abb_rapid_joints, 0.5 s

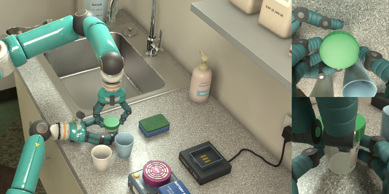R joints 70 8 -60 108 -18 -72 149, 490 208 941, 82 53 -21, 54 -84 1, 39, tips 0 -28 145, 12 29 147, -12 29 147. L joints 113 73 -73 104 -76 94 78, 495 211 984, 0 0 -100, 94 35 0, 46, tips 0 32 145, 12 -31 146, -12 -32 147. Torso joints 412. Camera 859 -858 2015, -18 75 -63, 96 27 5
T_ROB_R: MoveAbsJ [70.2,8.5,-60.4,108.5,-18.4,-72.1,148.7], vmax, fine, tool0;
T_ROB_R: g_MoveTo 39.0;
T_ROB_R: Set_thumb [0.0,-27.5,144.9];
T_ROB_R: Set_index [11.5,28.6,146.6];
T_ROB_R: Set_middle [-11.5,28.5,146.6];
T_ROB_L: MoveAbsJ [112.9,72.6,-72.8,104.0,-76.3,93.6,78.4], vmax, fine, tool0;
T_ROB_L: g_MoveTo 46.2;
T_ROB_L: Set_thumb [0.0,31.8,145.0];
T_ROB_L: Set_index [11.5,-31.2,146.5];
T_ROB_L: Set_middle [-11.5,-31.8,146.6];
Set_torso [411.9];

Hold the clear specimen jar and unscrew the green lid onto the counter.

T_ROB_R: MoveAbsJ [70.0,8.4,-60.4,108.5,-18.6,-72.1,148.9], vmax, fine, tool0;
T_ROB_R: g_MoveTo 23.9;
T_ROB_R: Set_thumb [0.0,-5.1,137.2];
T_ROB_R: Set_index [11.5,8.8,140.4];
T_ROB_R: Set_middle [-11.5,8.7,140.8];
T_ROB_L: MoveAbsJ [115.9,73.1,-76.6,103.8,-74.8,92.0,133.5], vmax, fine, tool0;
T_ROB_L: g_MoveTo 31.4;
T_ROB_L: Set_thumb [0.0,8.0,137.3];
T_ROB_L: Set_index [11.5,-12.9,142.2];
T_ROB_L: Set_middle [-11.5,-13.2,142.3];
